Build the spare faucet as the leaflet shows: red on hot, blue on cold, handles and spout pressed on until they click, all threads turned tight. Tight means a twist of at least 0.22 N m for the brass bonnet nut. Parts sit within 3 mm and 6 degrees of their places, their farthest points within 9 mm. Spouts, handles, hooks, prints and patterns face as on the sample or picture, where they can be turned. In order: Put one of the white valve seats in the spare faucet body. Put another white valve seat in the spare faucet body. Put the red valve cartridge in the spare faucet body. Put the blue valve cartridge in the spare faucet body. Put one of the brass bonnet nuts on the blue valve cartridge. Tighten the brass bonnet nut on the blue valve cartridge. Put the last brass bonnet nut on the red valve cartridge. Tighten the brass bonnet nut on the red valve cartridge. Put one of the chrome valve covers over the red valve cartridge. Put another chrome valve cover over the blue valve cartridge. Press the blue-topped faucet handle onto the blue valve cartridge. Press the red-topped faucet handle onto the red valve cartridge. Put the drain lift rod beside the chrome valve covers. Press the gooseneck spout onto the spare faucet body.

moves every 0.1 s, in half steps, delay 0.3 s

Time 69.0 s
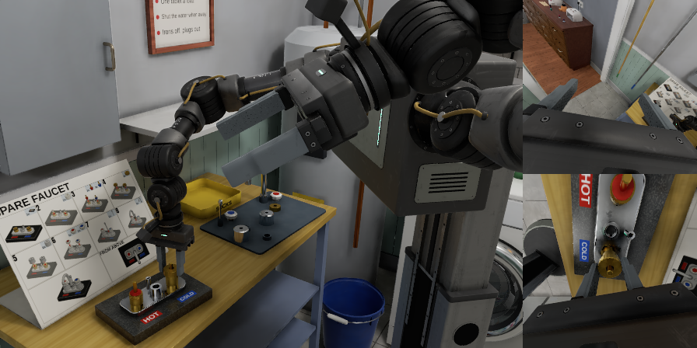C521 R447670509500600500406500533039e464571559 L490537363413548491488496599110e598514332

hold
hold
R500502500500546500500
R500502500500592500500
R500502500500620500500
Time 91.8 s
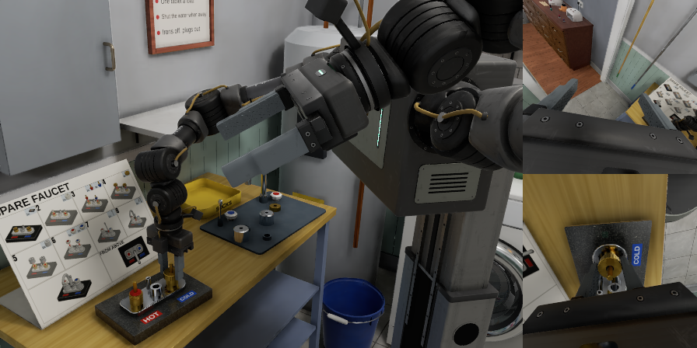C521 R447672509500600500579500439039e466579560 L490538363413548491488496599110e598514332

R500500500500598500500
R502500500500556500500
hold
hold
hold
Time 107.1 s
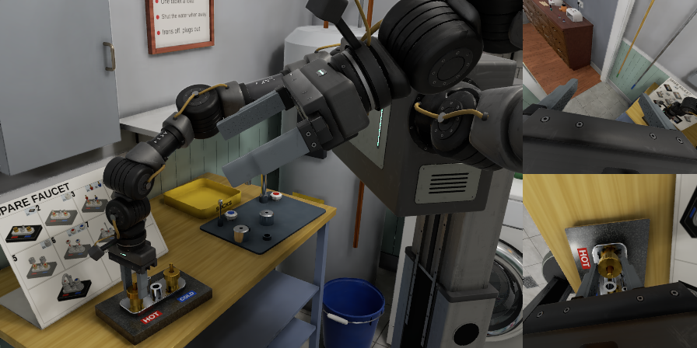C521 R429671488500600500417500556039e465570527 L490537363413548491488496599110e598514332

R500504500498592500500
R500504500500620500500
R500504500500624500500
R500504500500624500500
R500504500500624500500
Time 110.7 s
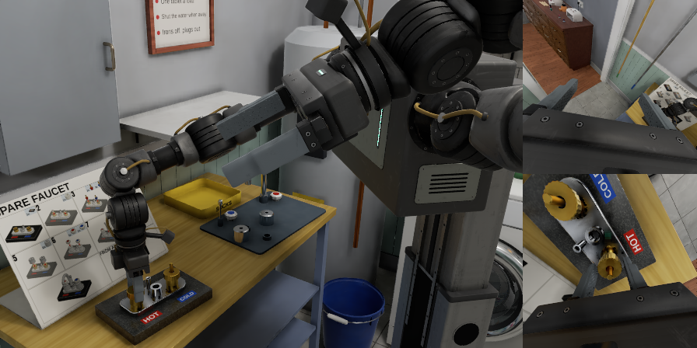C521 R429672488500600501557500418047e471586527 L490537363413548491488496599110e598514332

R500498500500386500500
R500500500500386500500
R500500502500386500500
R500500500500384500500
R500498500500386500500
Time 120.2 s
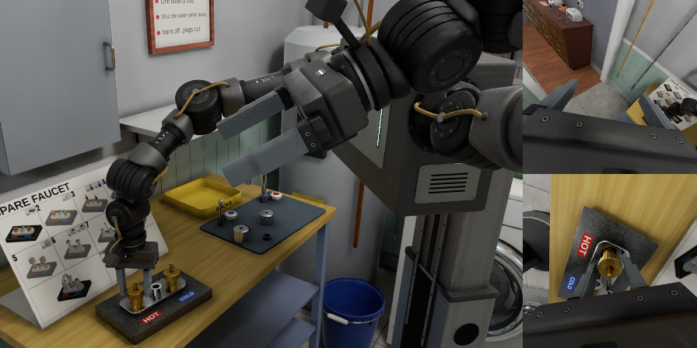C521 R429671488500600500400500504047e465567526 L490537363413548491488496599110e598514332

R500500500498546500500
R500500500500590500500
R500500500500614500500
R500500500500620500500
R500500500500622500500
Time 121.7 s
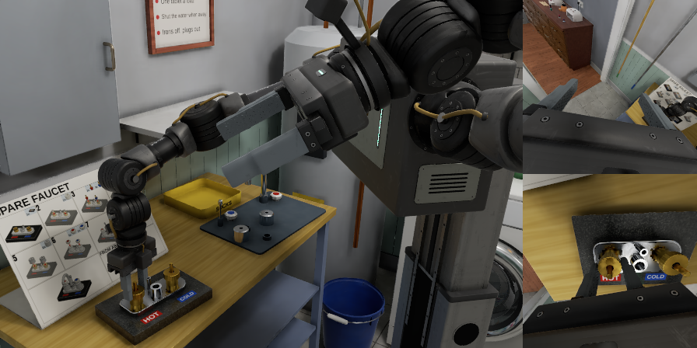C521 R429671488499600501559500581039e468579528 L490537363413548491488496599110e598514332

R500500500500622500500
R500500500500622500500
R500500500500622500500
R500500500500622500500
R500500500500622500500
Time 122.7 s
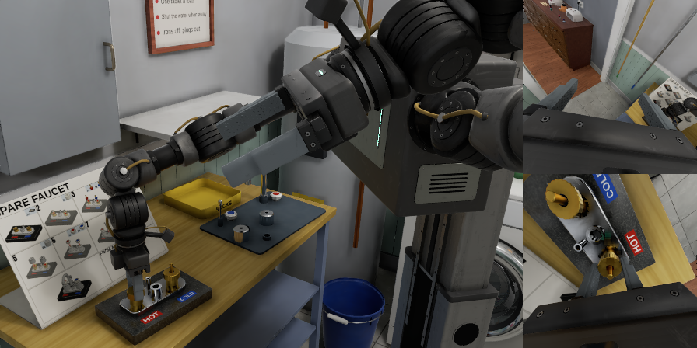C521 R429672488501600500542500409039e471587528 L490537363413548491488496599110e598514332

R500500500500532500500
hold
hold
R500500500500500500510
R500500500500500500508
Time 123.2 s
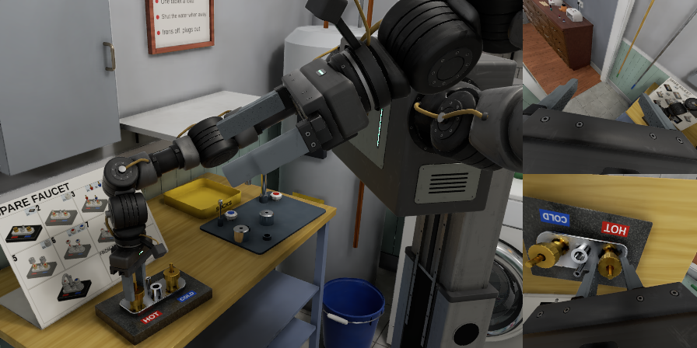C521 R429672488501600500469500405039e472589528 L490537363413548491488496599110e598514332

hold
hold
R500500500500492500500
R500500500500456500500
R500500500500414500500
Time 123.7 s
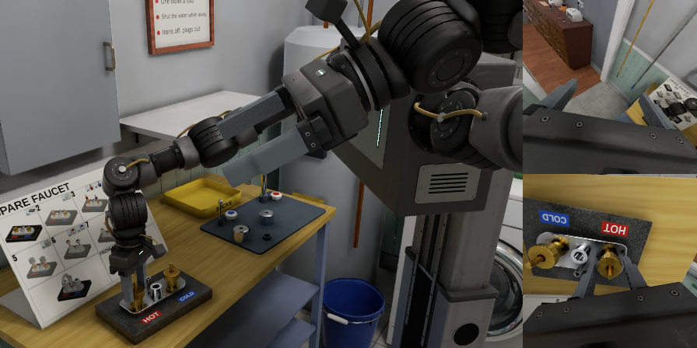C521 R429672488501600500468500405047e472590528 L490537363413548491488496599110e598514332

R500500500500388500500
R500500500500382500500
R500500500500382500500
R500498500500382500500e492482503
R500498502500382500500
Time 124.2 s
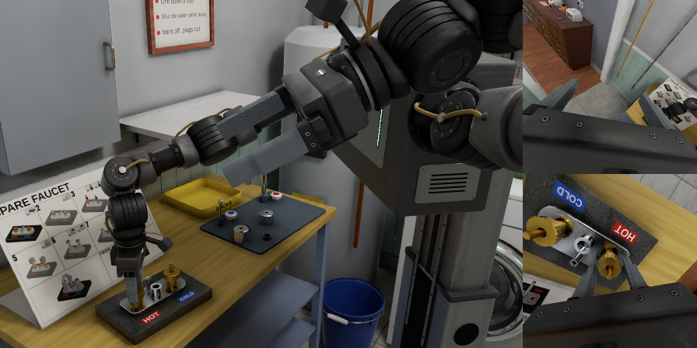C521 R429672488501600500516500401047e471588528 L490537363413548491488496599110e598514332

R500500502500382500500
R500500500500382500500
R500500500500382500500
R500498500500382500500
R500500502500382500500
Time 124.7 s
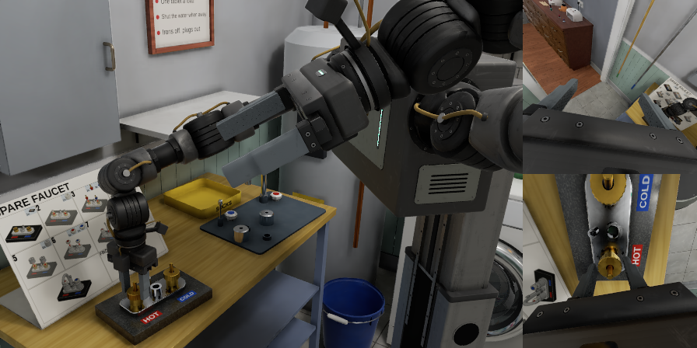C521 R429672488500600500592500461047e470584528 L490537363413548491488496599110e598514332

R500500502500382500500
R500500500500382500500
R500500500500382500500
R500500498500382500500
R500498500500380500500
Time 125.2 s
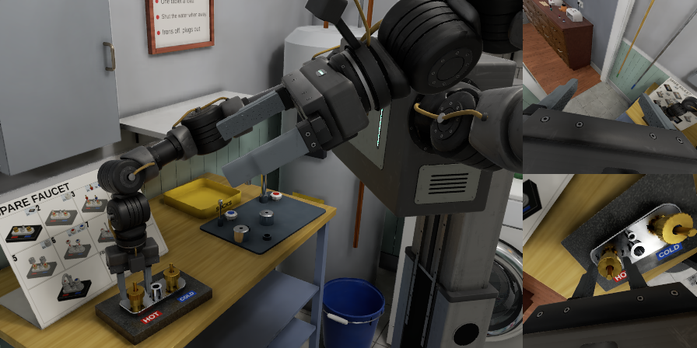C521 R429672488500600500576500565047e468580528 L490537363413548491488496599110e598514332

R500500500500382500500
R500500500500382500500
R500500500498382500500
R500498500498382500500e490468500
R500498502500382500500
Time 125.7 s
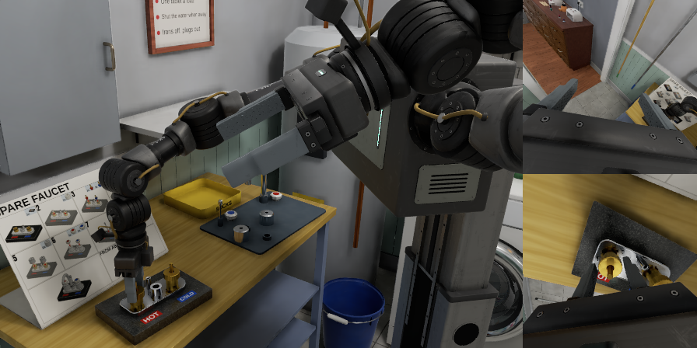C521 R429672488500600500496500600047e467577528 L490537362413548491488496599110e598514332

R500498500500382500500
R500500500500382500500
R500500500500382500500
R500500500500388500500
R502500502500428500500e497492496
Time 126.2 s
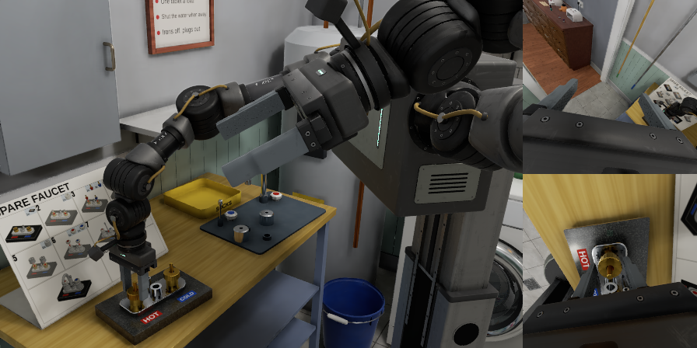C521 R429672488500600499413500550047e465570527 L490537363413548491488496599110e598514332

R500500500500468500500
R500500502
hold
hold
hold
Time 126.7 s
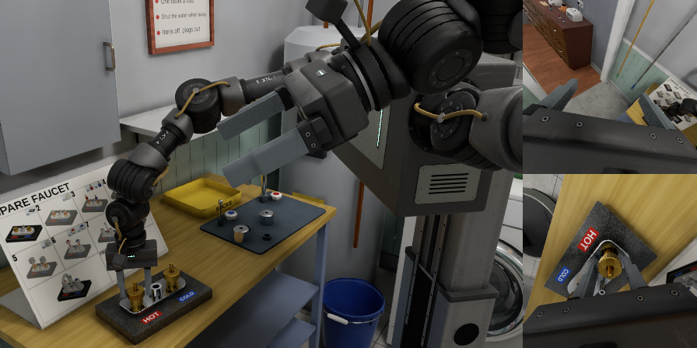C521 R429672488500600500402500479047e465567525 L490538363413548491488496599110e598514332

R500500500500502500484
hold
hold
hold
hold
hold
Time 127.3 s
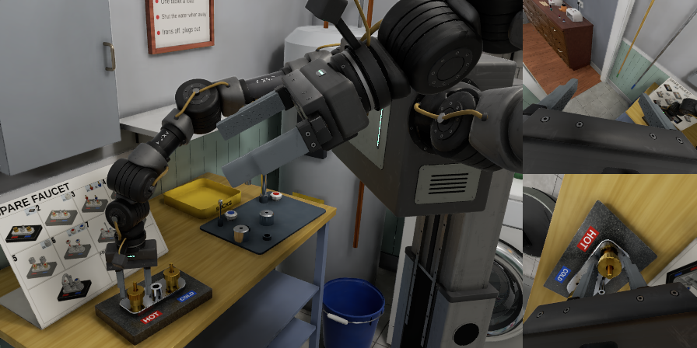C521 R429672488501600500402500480042e465567525 L490537363413548491488496599110e598514332

R500500500498506500500
R500500500498546500500
R500500500500590500500
R500500500500616500500
R500500500500622500500
R500500500500622500500
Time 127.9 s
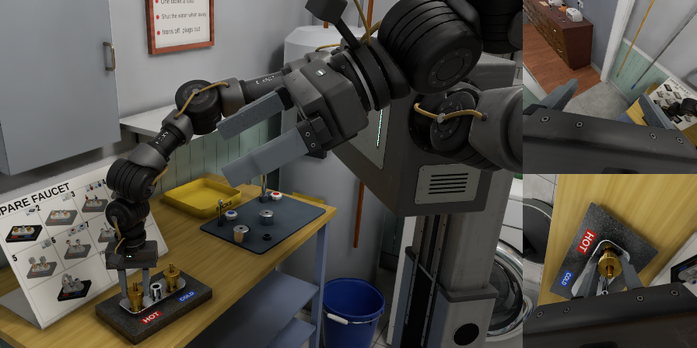C521 R429672488500600499400501508039e465569526 L490537363413548491488496599110e598514332

R500500500500622500500
R500500500500622500500
R500500500500622500500
R500500500500624500500
R500500500500622500500
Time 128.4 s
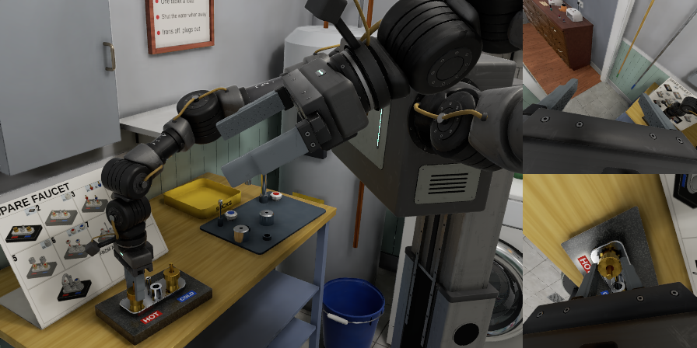C521 R429672488500600499447500585039e466574528 L490537363413548491488496599110e598514332

R500500500500624500500
R500500500500622500500
R500500500500624500500
R500500500500622500500
R500500500500622500500
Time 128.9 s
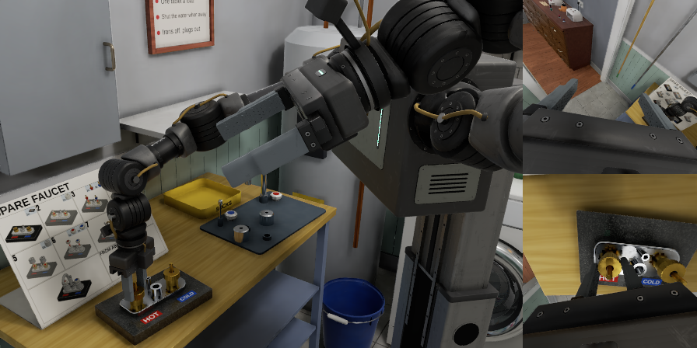C521 R429672488499600500547500588039e467579529 L490537363413548491488496599110e598514332

R500500500500622500500
R500500500500624500500
R500500500500622500500
R500500500500620500500
R500500500498624500500
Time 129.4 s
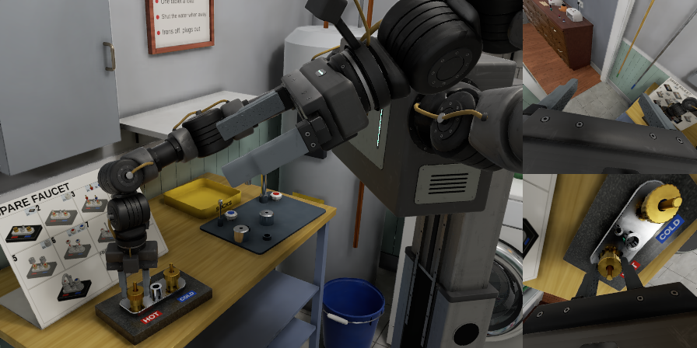C521 R429672488500600501600500503039e469583528 L490537363413548491488496599110e598514332

R500500500498622500500
R500500500498624500500
R500500500500622500500
R500500500500614500500
R500500500500576500500
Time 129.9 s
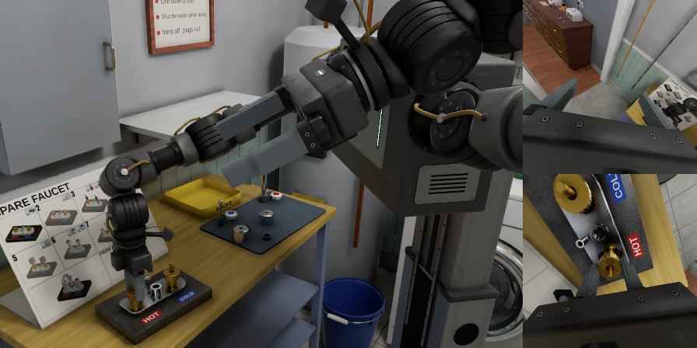C521 R429672488500600501544500410039e471588528 L490538362413548491488496599110e598514332

R500500500498534500500
hold
hold
hold
R500500500500500500510
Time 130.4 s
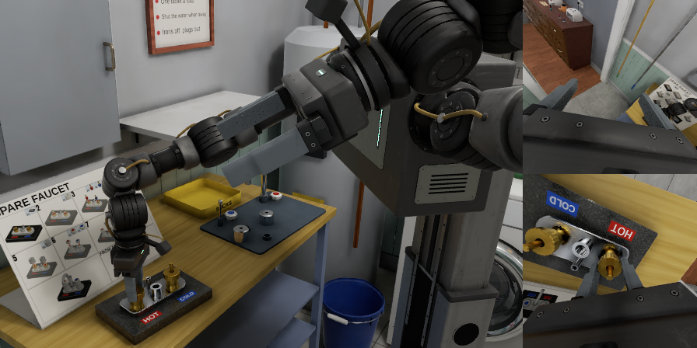C521 R429672488500600500491500400039e472589528 L490537362413548491488496599110e598514332

R500500500500500500508
hold
hold
hold
R500500500500498500500
hold
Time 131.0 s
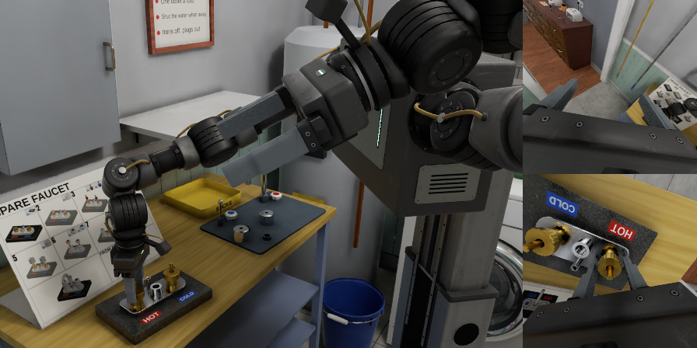C521 R429672488500600500491500400047e472589528 L490537363413548491488496599110e598514332

R500498500
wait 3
R500500500498500500483
hold
R500500500500500500500
R500500500
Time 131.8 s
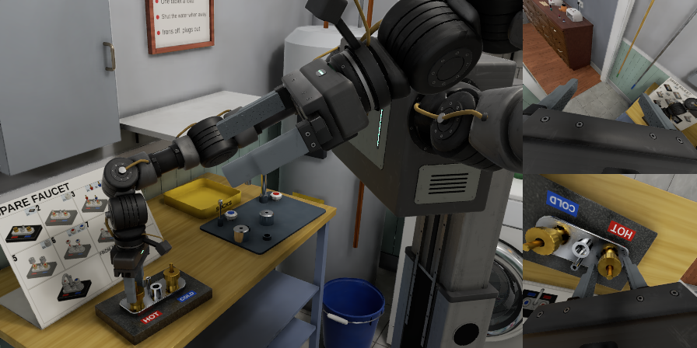C521 R429672488500600500492500400047e472589528 L490537363413548491488496599110e598514332

hold
hold
R500500500500520500500
R500500500500558500500
R500500500500588500500
R500500500500602500500
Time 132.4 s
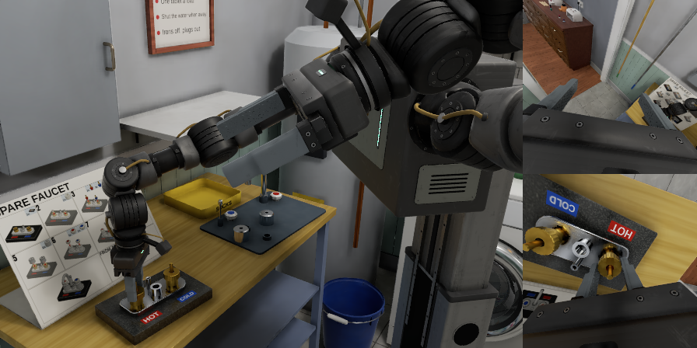C521 R429672488500600500491500400039e472589528 L490537363413548491488496599110e598514332

R502500500500584500500
R500500500500550500500
R500500500500520500500
hold
hold
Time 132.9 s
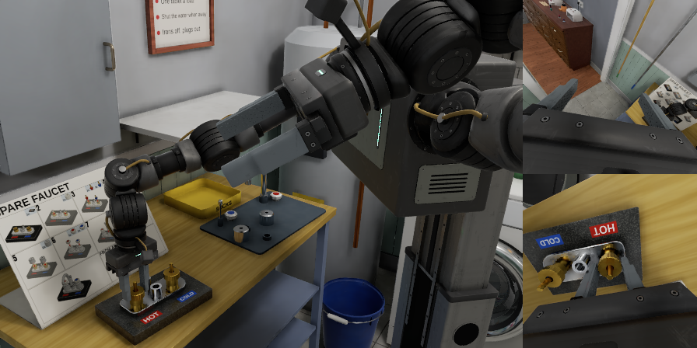C521 R429672488500600500433500426040e473592529 L490537363413548491488496599110e598514332

R500500500500502500510
R500500500500502500509
hold
hold
hold
